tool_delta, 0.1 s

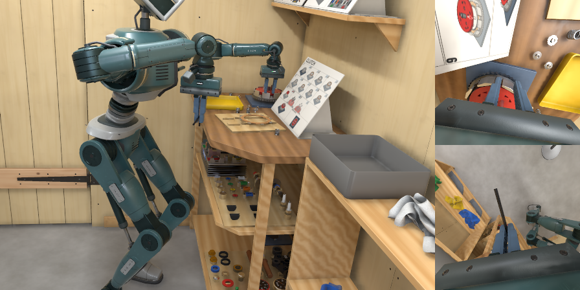R -27 362 1177, 0 100 0, -99 0 17, 4. L 290 463 2044, -2 99 13, -99 0 -12, 27. Base. Camera 1388, 3 35 94, 100 -7 0

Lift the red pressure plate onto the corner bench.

R500500500500500500497 L481497477500503500500 B500500500
